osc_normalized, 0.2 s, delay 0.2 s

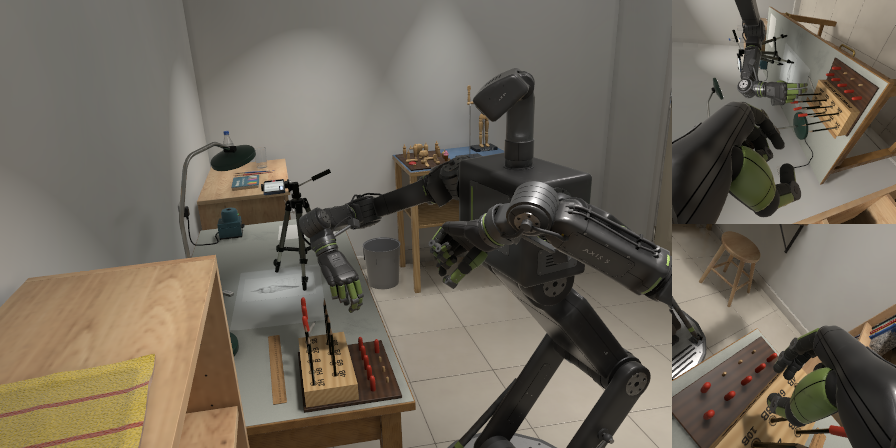R 423 -116 182, -5 3 -100, -16 99 4, 24, tips 15 28 124, 24 67 125, 6 66 125, -10 40 66, -21 39 59. L 373 262 402, 65 -18 -74, 28 96 2, 10, tips 18 -29 106, 18 -64 108, 7 -44 74, -10 -40 66, -21 -39 60. Base. Camera 788 1033 837, -27 -90 -34, -94 32 -8

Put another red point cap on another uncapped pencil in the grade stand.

[-0.151, -0.037, -0.203, -0.039, -0.012, -0.056, 0.50, 0.000, 0.000, 0.000, 0.000, 0.000, 0.000, 0.000, 0.000, 0.000, 0.000, 0.000, 0.000, 0.000, 0.000, 0.000, -0.002, -0.001, 0.000, 0.000, 0.000, 0.000, 0.80, 0.000, 0.000, 0.000, 0.000, 0.000, 0.000, 0.000, 0.000, 0.000, 0.000, 0.000, 0.000, 0.000, 0.000, 0.000, 0.000, 0.000, 0.000]
